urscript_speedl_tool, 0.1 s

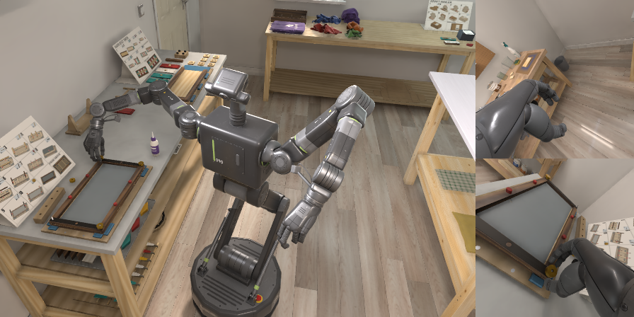R -656 1058 1355, -1 100 -1, -14 -1 -99, 32, tips 15 23 125, 24 70 125, 6 70 126, -10 40 66, -22 39 60. L 174 848 695, 0 100 0, 75 0 66, 46, tips 15 -16 124, 24 -77 125, 6 -77 125, -10 -40 66, -22 -39 60. Base. Camera 1119, 1 62 79, 100 -1 0

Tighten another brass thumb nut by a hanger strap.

speedl(in_tool([0.000, 0.000, 0.000, 0.01, -0.01, -2.01]), a=5) # right
rq_move(170) # right
set_thumb([0.000, 0.000, 0.000]) # right
set_index([0.000, 0.000, 0.000]) # right
set_middle([0.000, 0.000, 0.000]) # right
set_ring([0.000, 0.000, 0.000]) # right
set_little([0.000, 0.000, 0.000]) # right
speedl(in_tool([0.000, 0.000, 0.000, 0.00, 0.00, 0.00]), a=5) # left
rq_move(133) # left
set_thumb([0.000, 0.000, 0.000]) # left
set_index([0.000, 0.000, 0.000]) # left
set_middle([0.000, 0.000, 0.000]) # left
set_ring([0.000, 0.000, 0.000]) # left
set_little([0.000, 0.000, 0.000]) # left
set_base([0.000, 0.000, 0.00])
